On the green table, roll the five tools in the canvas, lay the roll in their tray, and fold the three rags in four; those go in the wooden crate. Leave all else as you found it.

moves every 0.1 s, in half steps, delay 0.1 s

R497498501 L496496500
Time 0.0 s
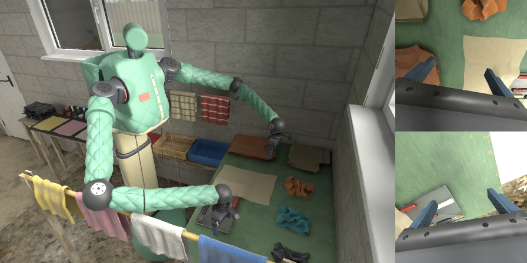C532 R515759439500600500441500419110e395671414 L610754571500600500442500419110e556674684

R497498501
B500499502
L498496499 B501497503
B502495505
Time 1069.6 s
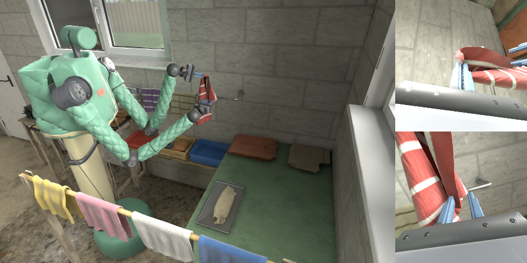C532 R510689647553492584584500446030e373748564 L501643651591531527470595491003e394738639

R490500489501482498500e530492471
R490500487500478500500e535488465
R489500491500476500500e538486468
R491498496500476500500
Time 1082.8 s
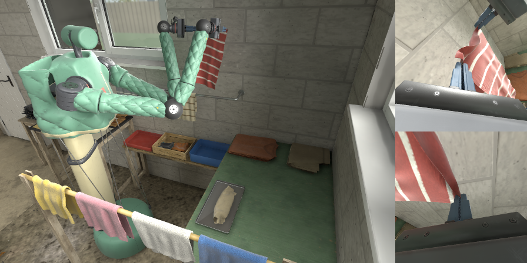C532 R537574664562521576513402516002e451657560 L493574684599510508496582442002e442685639

hold
hold
hold
hold
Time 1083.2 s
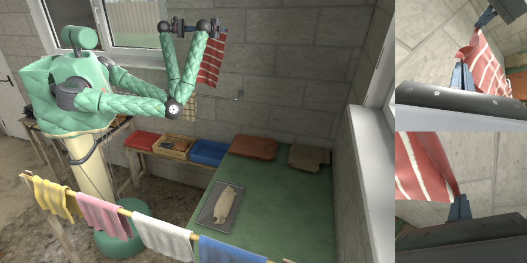C532 R537574664562521576513402516002e450657560 L493574684599510508496581442002e442685639

hold
hold
hold
hold
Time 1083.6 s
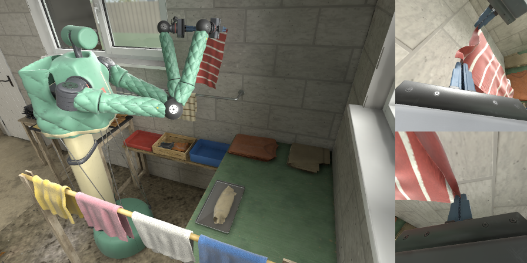C532 R537574664562521576513402516002e450657560 L493574684599510508496581442002e442685639

hold
hold
hold
hold
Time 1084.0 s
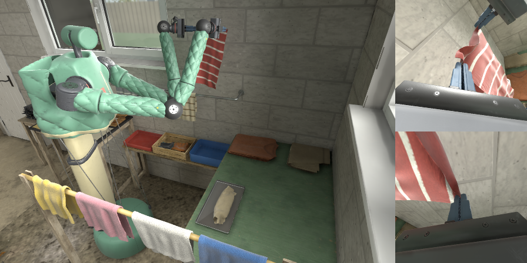C532 R537574664562521576513402516002e450657560 L493574684599510508496581442002e442685639

hold
hold
hold
hold
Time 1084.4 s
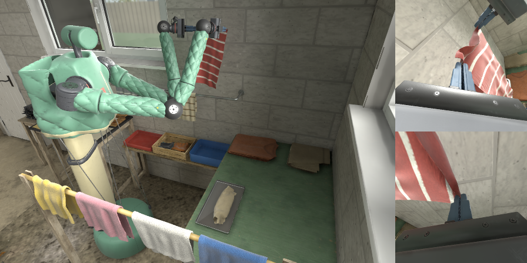C532 R537574664562521576513402516002e450657560 L493574684599510508496581442002e442685639

hold
hold
hold
hold
hold
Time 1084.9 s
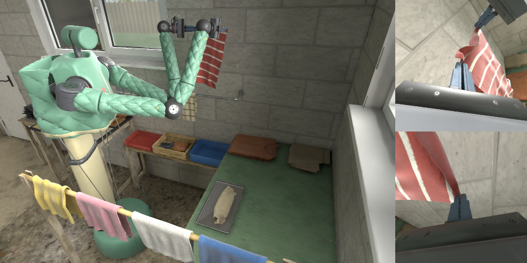C532 R537574664562521576513402516002e450657560 L493574684599510508496581442002e442685639

R503496512 L503498514
R510496528 L509500530
R511496540 L513504540e497510516
R511494540 L511504540
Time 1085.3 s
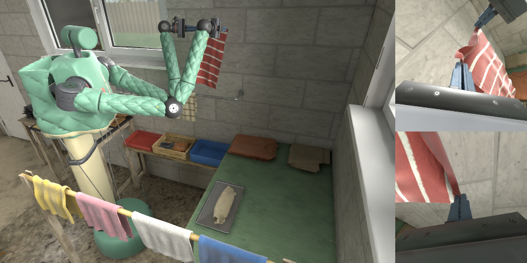C532 R539574668561521576513402516002e451655563 L494574688599510508496582442002e442685642

R510492537 L510502537
R510494533e498482534 L511502535
R508494532e498482536 L512502533
R509494534 L512502533
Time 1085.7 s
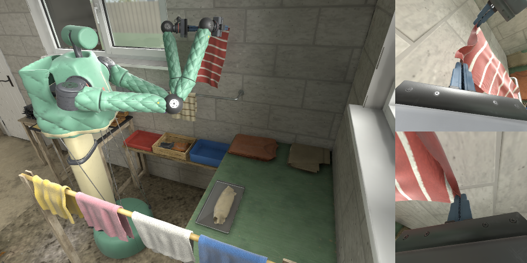C532 R542573676561521576514402516002e450652570 L498576697599510508496581442002e443685647

R512492533 L510502537
R511494535 L510502537
R510496537e501466518 L512502538e499506517
R511496535e507456505 L513502536
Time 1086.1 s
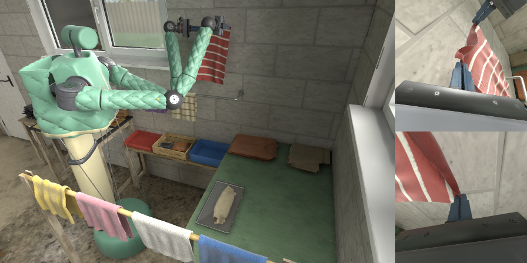C532 R545573683561521576513402516002e450648574 L501577704599510508496582442002e444685651

R513492532e504456511 L512502533
R510494528 L510502533
R503494519 L504500521
R497496507
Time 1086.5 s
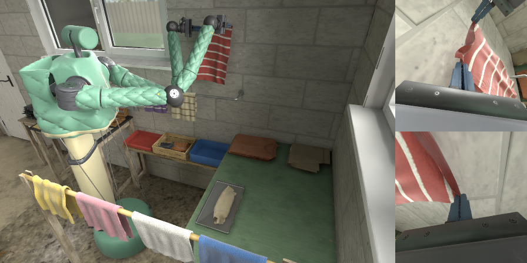C532 R548573691562521576513402516002e451642575 L504578712599510508496582442002e444685655

hold
L496494494
hold
hold
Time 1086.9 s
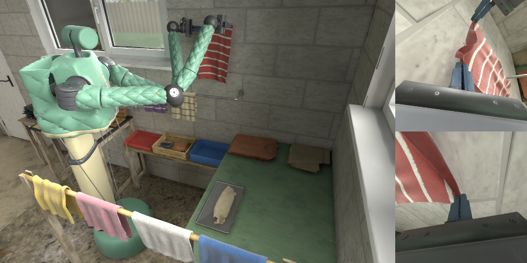C532 R548573692562521576513402516002e451641576 L504579713599510508496582442002e444685656

hold
hold
hold
hold
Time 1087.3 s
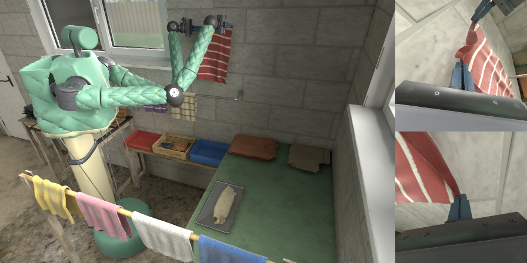C532 R548573692562521576513402516002e451641576 L504579713599510508496581442002e444685656

hold
hold
hold
hold
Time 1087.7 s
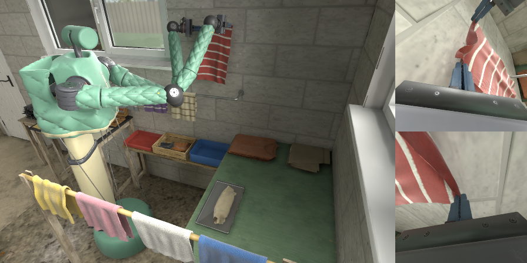C532 R548573692562521576513402516002e451641576 L504579713599510508496581442002e444685656

hold
hold
hold
hold
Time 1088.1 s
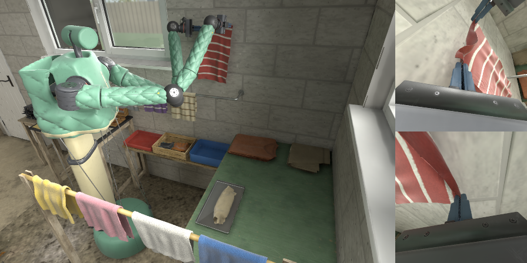C532 R548573692562521576513402516002e451641576 L504579713599510508496581442002e444685656

hold
hold
hold
hold
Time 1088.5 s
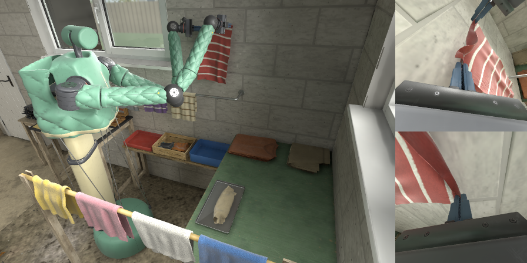C532 R548573692562521576513402516002e451641576 L504579713599510508496581442002e444685656

hold
hold
hold
hold
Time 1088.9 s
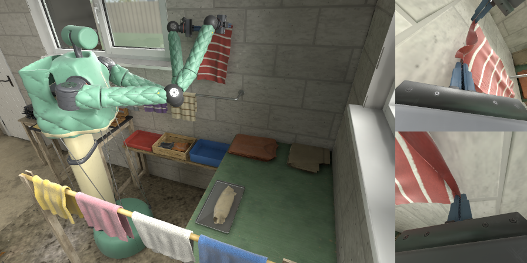C532 R548573692562521576513402516002e451641576 L504579713599510508496581442002e444685656

hold
hold
hold
hold
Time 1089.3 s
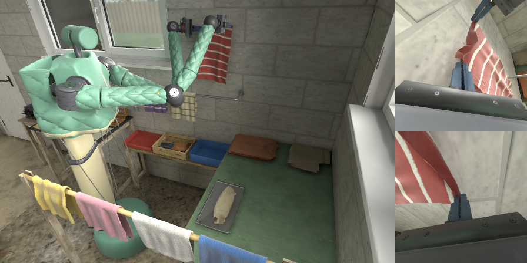C532 R548573692562521576513402516002e451641576 L504579713599510508496581442002e444685656

hold
hold
hold
hold
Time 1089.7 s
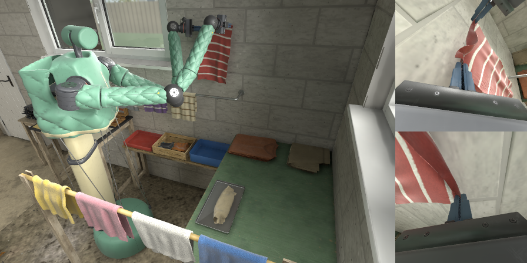C532 R548573692562521576513402516002e451641576 L504579713599510508496581442002e444685656

hold
hold
R497498497 L497498497
R502510494 L502514494
R508522492 L508530492
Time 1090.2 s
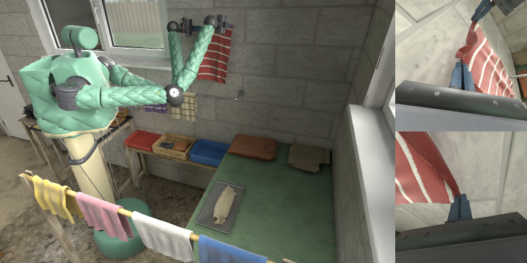C532 R548573692562521576513402516002e451641576 L504579713599510508496581442002e444685656

R510532491 L511542490e474544480
R508534491 L511542490
R506534492 L509542489
R505536493 L506542492
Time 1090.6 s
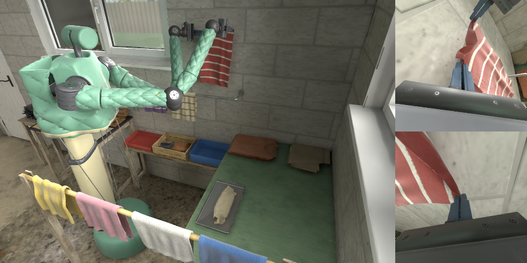C532 R551579691562521576513402516002e450645575 L507587712599510508496581442002e440692653

R504538495 L505546493e470544483
R502538494 L504546495e471542481
R501542494 L502546494e469542482
R501544494 L499546493
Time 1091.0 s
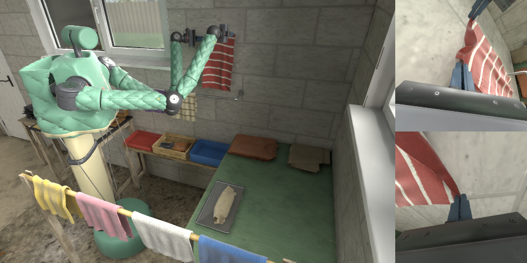C532 R553589691562521576513402516002e449653573 L509598711599510508496581442002e433702649

R498542495 L496546494
R497548497 L495552496
R494550498 L497554497e464542482
R494552498 L497552497
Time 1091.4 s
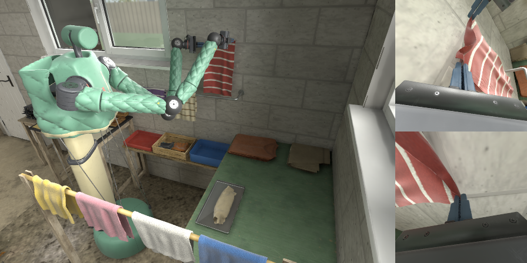C532 R553599690562521576513402516002e448660572 L509609710599510508497582442002e426711646

R495554496 L496554494
R496554494 L496554494
R496556494 L495554496e452550510
R496558494e488534503 L495556496e446558529
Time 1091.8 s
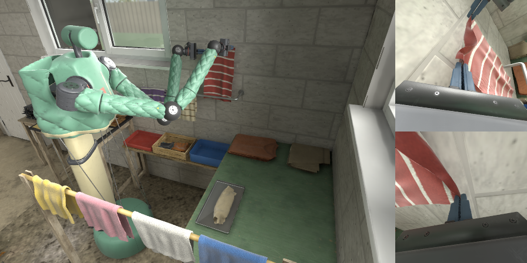C532 R553611690562521576513402516002e446669570 L509622710599510508496581442002e417720645

R495556496e487534505 L495556496e447554523
R495556496 L496554494
R497552492 L495550491506498501500
R496554489 L494550489512498503500
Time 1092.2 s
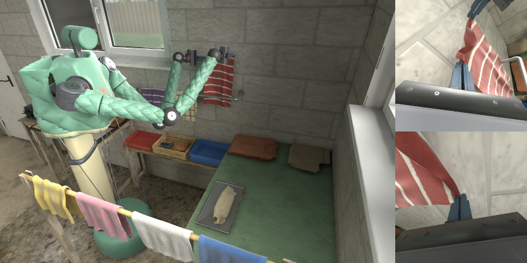C532 R553622690562521576513402516002e443675569 L509632710599510508496581442002e409728647

R494550489 L493550486514498502500e451536497
R491554490 L490552487514496502500e449534493
R492552488 L491550485514496502500e449532493
R490554487 L489550484516496503500e448532495
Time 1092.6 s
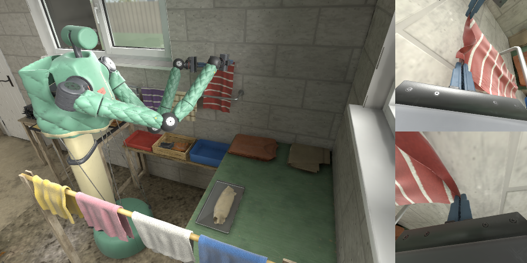C532 R552636688562521576513402516002e439685566 L508645707599511512496587451002e395738646

R491554485 L490550483517498501500e449532493
R491550485 L490546483515498500500e452528495
R494528489 L492528488508498501500
hold
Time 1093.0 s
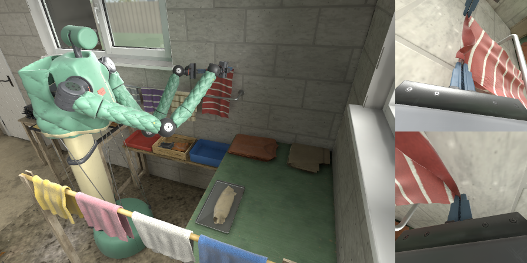C532 R551647685562521576513402516002e436692563 L507656704598510515496592461002e385744645

R496496498 L497496497
hold
hold
hold
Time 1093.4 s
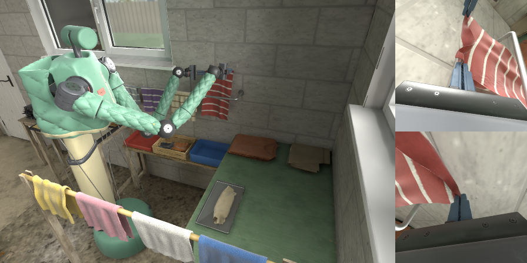C532 R551648685562521576513402516002e436692563 L506656704598511515496592461002e385744645

hold
hold
hold
hold
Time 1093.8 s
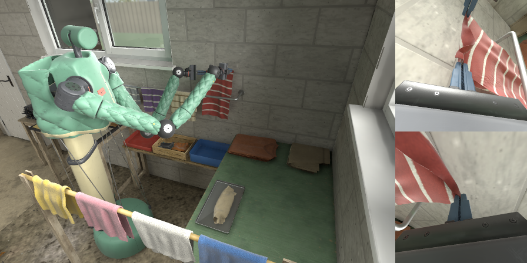C532 R551647685562521576513402516002e436692563 L506656704598511515496592461002e385744645

hold
hold
hold
hold
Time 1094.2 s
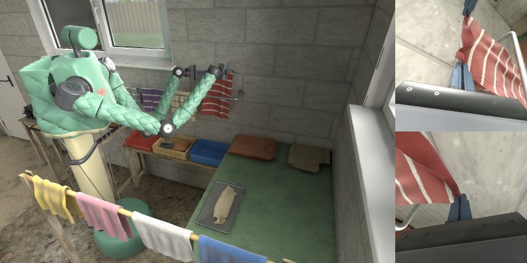C532 R551647685562521576513402516002e436692563 L506656704598511515496592461002e385744645

hold
hold
hold
hold
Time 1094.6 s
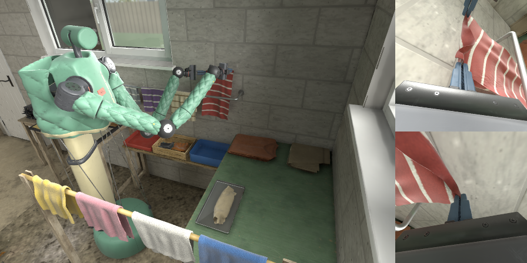C532 R551647685562521576513402516002e436692563 L506656704598511515496592461002e385744645

hold
hold
hold
hold
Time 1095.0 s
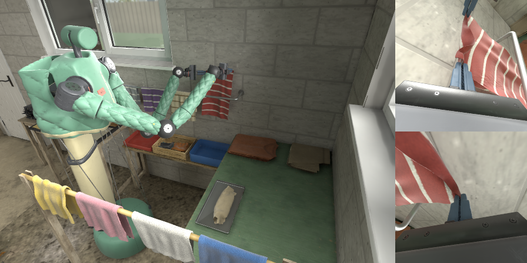C532 R551647685562521576513402516002e436692563 L506656704598511515496592461002e385744645

hold
hold
hold
hold
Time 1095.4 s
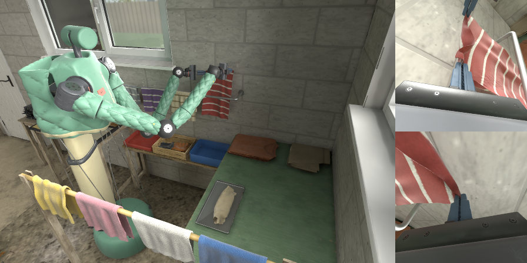C532 R551647685562521576513402516002e436692563 L506656704598511515496592461002e385744645

hold
hold
hold
hold
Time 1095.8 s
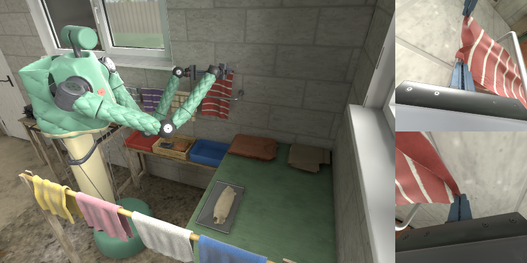C532 R551647685562521576513402516002e436692563 L506656704598511515496592461002e385744645

hold
hold
R488496477 L487488479504500500500
R478496460 L479482463508500501500
R474496450 L472480453510500502500e486508507
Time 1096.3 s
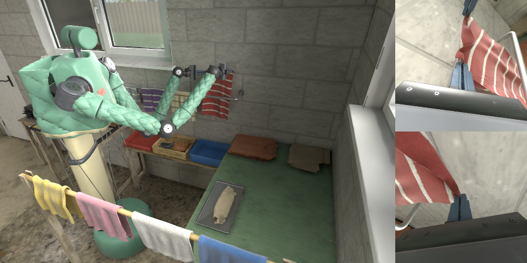C532 R550648683562521576513402516002e436694559 L505655702598511515496593462002e384744643

R473496451 L473484451510500502500e480514531
R475500452 L473488456510500502500e479514524
R475498457 L477492457510500502500
R478500456 L477494457509500504500
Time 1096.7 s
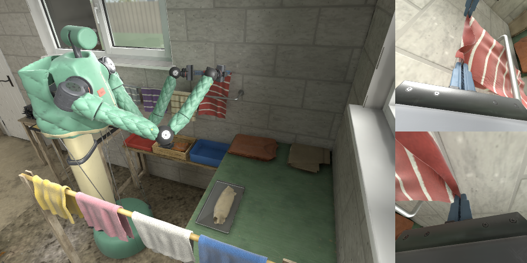C532 R545648674562521576513402516002e434698554 L501653694598511516494595468002e380746647

R478500456e490516472 L478496456509500504500
R477502453 L478498456510500502500e481510509
R476504455 L477502457508500501500e475516533
R476510455 L476508459508500501500e474516526
